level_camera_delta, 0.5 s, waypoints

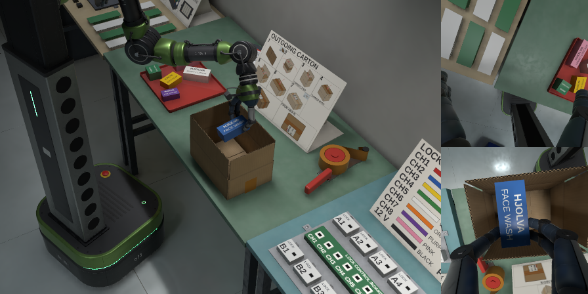R 82 1270 1450, -18 98 -10, -50 -1 87, 39, tips 0 -28 145, 12 28 147, -12 28 146. L -417 1315 2222, 24 97 8, 75 -13 -65, 126, tips 0 103 127, 12 -102 129, -12 -103 129. Base. Camera 1513, 1 69 72, 100 -1 0

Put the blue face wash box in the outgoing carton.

R495649479499499500485t500519494i500484495m500484496 L500500501499500500500t500500500i500500500m500500500 B500500500
